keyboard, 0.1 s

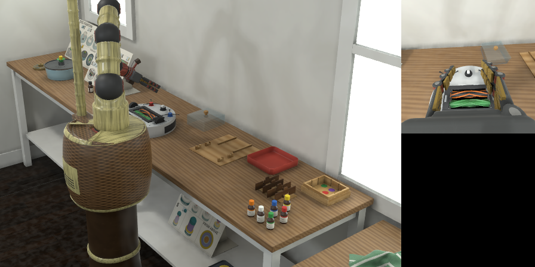R -267 1168 3141, 65 59 48, 59 1 -80, 70. Base. Camera 1400, 0 42 91, 100 0 0

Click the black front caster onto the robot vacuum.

esc
